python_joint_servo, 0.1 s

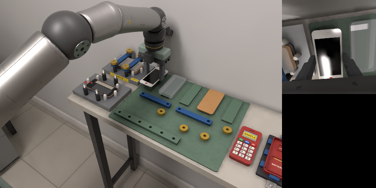R joints 18 59 24 56 -23 69 6, 722 -86 893, 0 0 -100, -4 -100 0, 57. Torso joints 500. Base. Camera 98 -479 1439, 60 45 -66, 57 -82 -4
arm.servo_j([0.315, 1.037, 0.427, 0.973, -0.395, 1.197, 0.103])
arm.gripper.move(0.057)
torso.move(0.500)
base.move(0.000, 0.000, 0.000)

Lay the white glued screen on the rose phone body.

arm.servo_j([0.297, 0.914, 0.388, 1.124, -0.336, 1.159, 0.361])
arm.gripper.move(0.049)
